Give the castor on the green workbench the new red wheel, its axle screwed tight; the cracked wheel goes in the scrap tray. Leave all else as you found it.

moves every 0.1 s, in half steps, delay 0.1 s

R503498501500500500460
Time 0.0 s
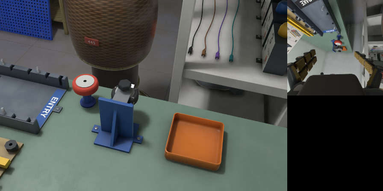C545 R412601442558557442559520578132e426476506

R508498497501500502460
R519498492504500502460
R539498479509502506500
R559498462515504512500
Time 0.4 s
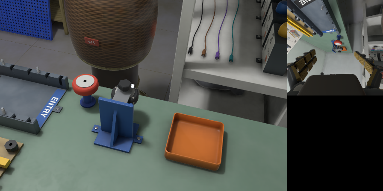C545 R415602441558558443559519578131e427475505

R575498450520504515460
R586498445521504517460
R589498442521506517460
R588498441521506517460
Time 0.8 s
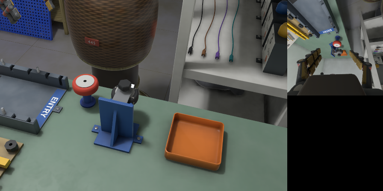C545 R433603429548574452560512579095e447468504

R586498442521506517460
R586498442520506515460
R588496441520508515468
R588496441521508517500
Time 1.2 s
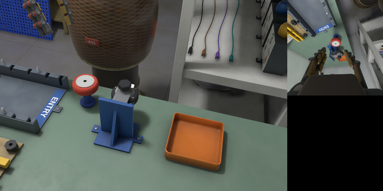C545 R451603416536586464562507578058e458465502

R590498440521506517500
R590498440520506515500
R589498442520506515500
R587498443518508517500
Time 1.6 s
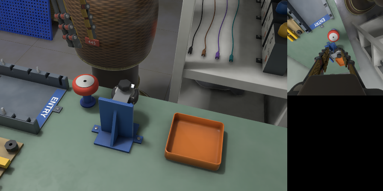C545 R469604403522595478565502576045e465464492

R587500443518508517500
R586502445518508517500
R574514452520508518500
R556532465520508518500
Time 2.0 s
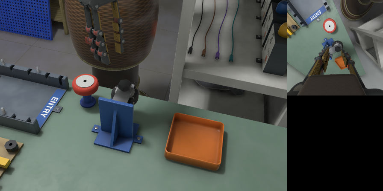C545 R485605393510599490568501573045e472467481

R533540480516508513500
R513534494510504508500
R501518502502502503500
R499504506
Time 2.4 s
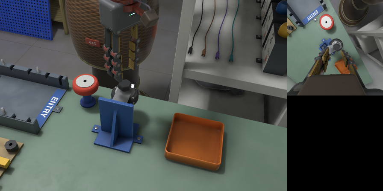C545 R492613388500600500571500570045e479474467

hold
hold
hold
hold
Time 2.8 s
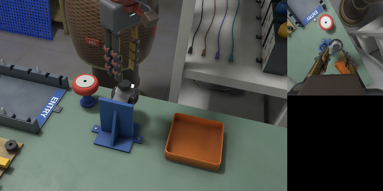C545 R492613389500600500571500570045e479474467

hold
R496494505
hold
hold
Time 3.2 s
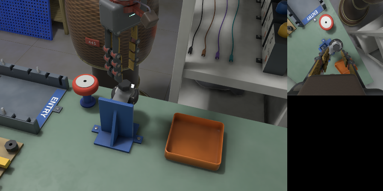C545 R491613389500600500571500570045e479474467

hold
R501510504
R503526508
R504542509502498499500
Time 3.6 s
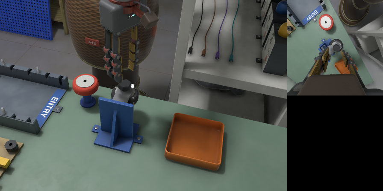C545 R492615389500600500571500570045e479475467

R503546508
R499542506
R499530506500500500474
R498514504
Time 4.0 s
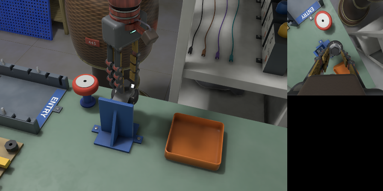C545 R492625390500600501571499571045e480479461

R499502503
hold
hold
hold
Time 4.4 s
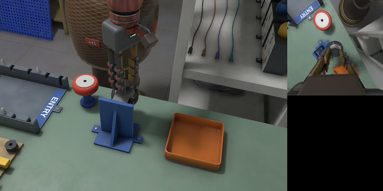C545 R492626390500600501571499571032e480480460

hold
hold
hold
R499496503497472499500
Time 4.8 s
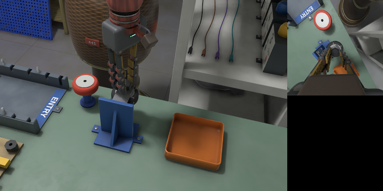C545 R492626390500600501571499571030e480480460

R499496503498440501500
R499496503498414501500
R499496503498398501500
R498496501498390501500
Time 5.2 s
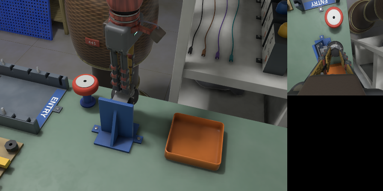C545 R492626390500600501532499595030e480480460

R498496501498390501500
R498496501498390501500
R498496501498388501500
R500496500498388501500
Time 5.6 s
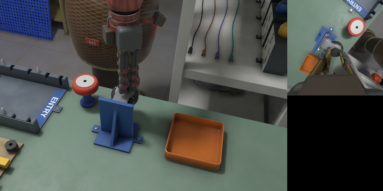C545 R492626390500600501446499584030e480480461

R500496500498390501500
R500496500498390501500
R499496498498390501500
R499496498498390501500
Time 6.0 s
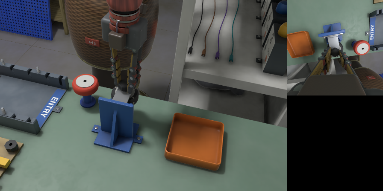C545 R492626390500600501404500529030e480480461

R499496498498390501500
R502496499498388501500
R502496499498388501500
R502496499497390499500
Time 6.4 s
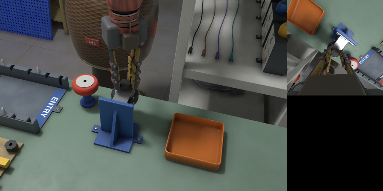C545 R492626390500600501413500451030e480480461

R502496499497390499500
R502496499498390501500
R502496499497390499500
R503496501497390499500
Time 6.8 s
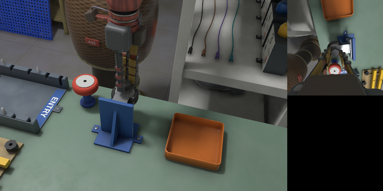C545 R492625390500600501474501404030e480480461

R503496501498388501500
R503496501497388499500
R503496501497390499500
R503496501500390500500
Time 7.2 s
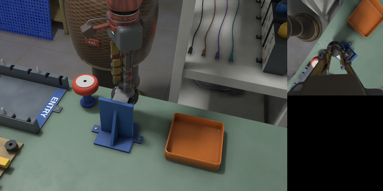C545 R492625390500600501551501414030e480480461

R503496501499390498500
R502496503497396499500
R502496503497408499514
R502496503500442500500
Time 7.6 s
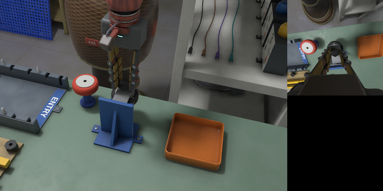C545 R492625390500600500596500474030e480480461

R501496502500476500500
R501496502499494498500
hold
hold
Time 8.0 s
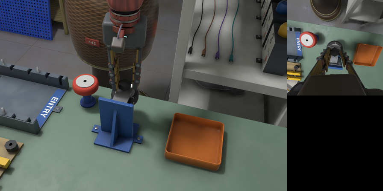C545 R492625390500600500600500492043e480480461

R496498505
hold
hold
hold
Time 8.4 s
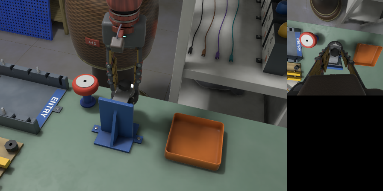C545 R492625390500600500600500492044e480480461

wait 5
R501496504500530500500
R501496504500562500500
R498496504500590500500
R497496502500606500500
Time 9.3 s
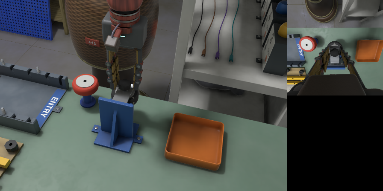C545 R492625390500600500593500464044e480480461

R497496502500614500500
R499496503499614498500
R499498503499614498500
R499496503500616500500
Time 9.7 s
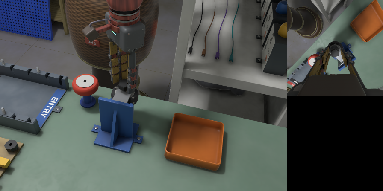C545 R492625390500600500537500407044e480480462

R498496501500616500500
R499496503500614500500
R499496503499614498500
R499496503499616498500
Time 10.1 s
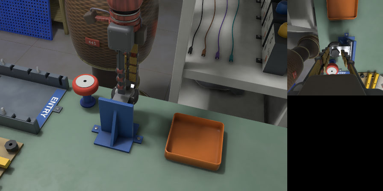C545 R492625390500600500456500410044e480480462

R497496502499616498500
R497496502502616499500
R499496503502614499500
R499498503500614500500
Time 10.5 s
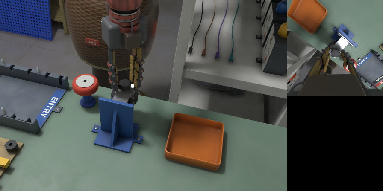C545 R492625390500600500407500463044e480480462

R499498503500616500500
R498496504499616498500
R498496504499616498500
R498496504499614498500
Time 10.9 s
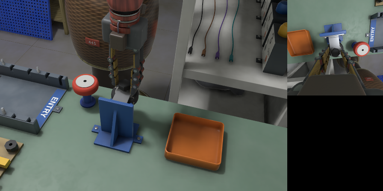C545 R492626390500600500415500553044e480480462

R499496503500614500500
R499496503500616500500
R499496503500616500500
R499496503499614498500
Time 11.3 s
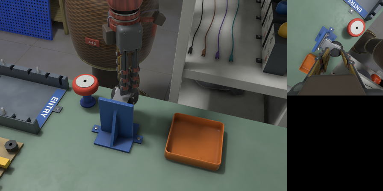C545 R492625390500600500472500596044e480480462

R499496503499608498500
R498498504499596498475
R498498504500560500500
R498498504500526500500
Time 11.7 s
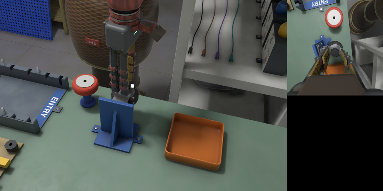C545 R492625390500600500553500585044e480480462

hold
R499496503
hold
hold
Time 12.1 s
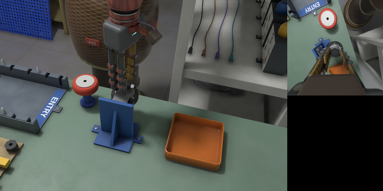C545 R492626390500600500557500582035e480480462

hold
hold
R499496503500470500500
R499496503500438500500
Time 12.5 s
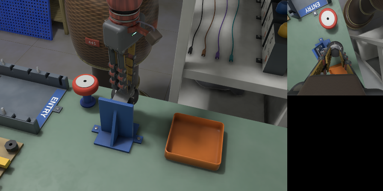C545 R492626390500600500556500583030e480480462

R499496503500410500500
R501496504500394500500
R501496504500386500500
R501496504501384502500
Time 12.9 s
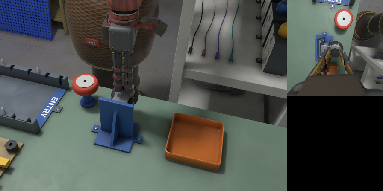C545 R492625390500600500491500600030e480481462

R501496504499384503500
R501496504498384501500
R501496504500384500500
R499496503501386502500
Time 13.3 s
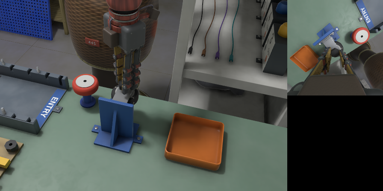C545 R492625390500600500420500560030e480481462

R499496503498386501500
R501496504498384501500
R501496504499384503500
R501496504498384501500
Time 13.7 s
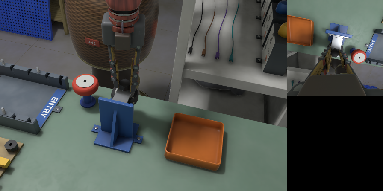C545 R492625390501600500400501492030e480481462

R499496503498384501500
R499496503498384501500
R499496503498384501500
R501496504498384501500
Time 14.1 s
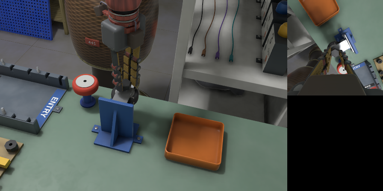C545 R492625390501600501439501420030e480481462

R501496504498384501500
R501496504498384501500
R501496504498384501500
R501496504497384499500
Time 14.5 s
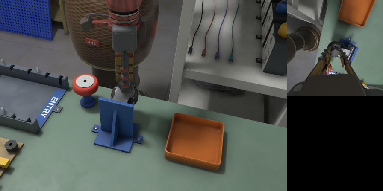C545 R492625390500600501529501404030e480481462

R501496504497384499500
R501496504497386499500
R501496504497392499500
R501496504497404499514
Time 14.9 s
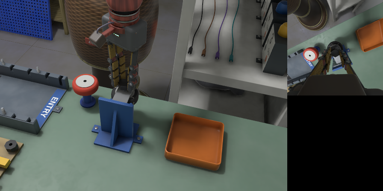C545 R492625390500600501590501456030e480481462

R501496504497438499500
R501496504497474499500
R499496503
R498496501499500498500
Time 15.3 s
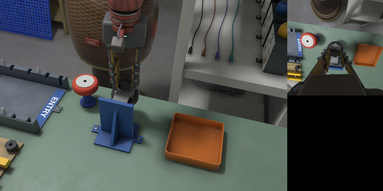C545 R492625391500600500600500493040e480481463

hold
hold
hold
hold
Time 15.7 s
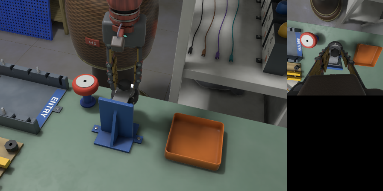C545 R492625390500600500600500492044e480481463

R498496504500530500500
R498496504500562500500
R498496501500590500500
R498496501500604500500
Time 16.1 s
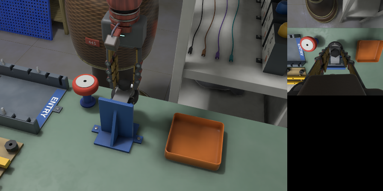C545 R492625390500600500596500471044e480481463

R499498503499612498500
R499498503499616498500
R499496503500616500500
R499496503500616500500
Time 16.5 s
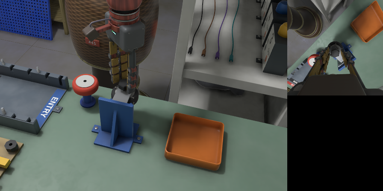C545 R492625390500600500547500412044e480481463

R499496503500614500500
R497496502499614498500
R497496502499616498500
R498498504501616497500
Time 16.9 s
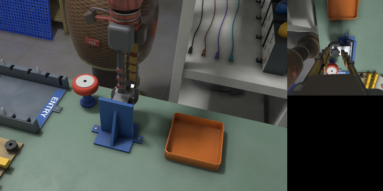C545 R492625390500600500457500410044e480481463

R499496503502616499500
R499496503500614500500
R499496503500614500500
R499498503499616498500
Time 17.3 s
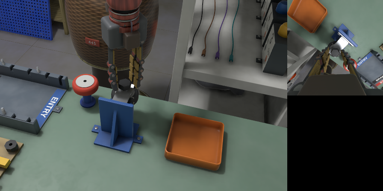C545 R492625390500600500408500462044e480481463

R498496501499616498500
R499496503500616500500
R499496503502614499500
R499498503501614497500
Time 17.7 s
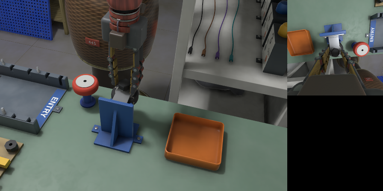C545 R492625390500600500415500553044e480481463

R497496502499616498500
R498496504500616500500
R499496503500614500500
R499496503500614500500
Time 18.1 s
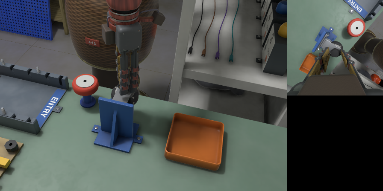C545 R492625390500600500472500596044e480481463

R499496503499608498500
R499496503499596498475
R499496503500560500500
R498496501500526500500
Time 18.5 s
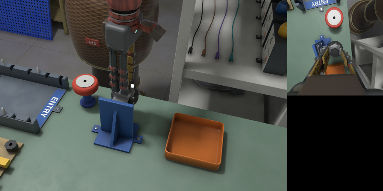C545 R492625390500600500552500585044e480481463

hold
hold
hold
hold
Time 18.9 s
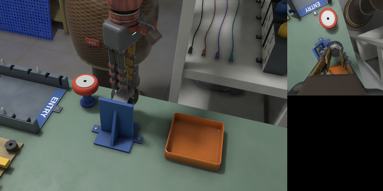C545 R492625390500600500557500582031e480481463

hold
hold
R499496506500470500500
R499496506500438500500
